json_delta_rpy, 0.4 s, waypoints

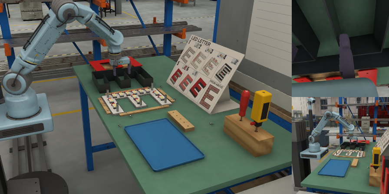R 558 49 61, 1 0 -100, -100 5 -1, 72. Base. Camera 122 -1405 622, 36 83 -42, 92 -39 1

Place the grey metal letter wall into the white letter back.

{"arm": {"position": {"x": 3.6, "y": -0.3, "z": -21.7}, "rotation": {"roll": 0.0, "pitch": -0.1, "yaw": 0.0}}}
